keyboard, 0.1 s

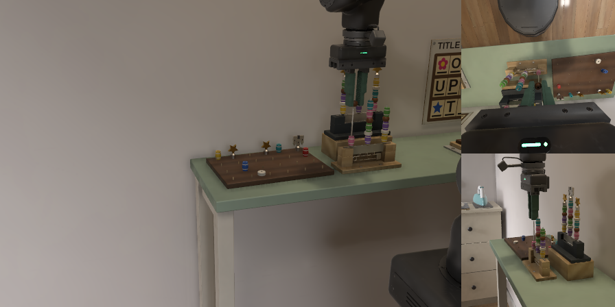R 269 261 1107, 0 100 0, -96 0 -27, 14. Camera 1262, 0 33 95, 100 1 0

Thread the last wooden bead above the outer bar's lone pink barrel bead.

> a1 f2 x4
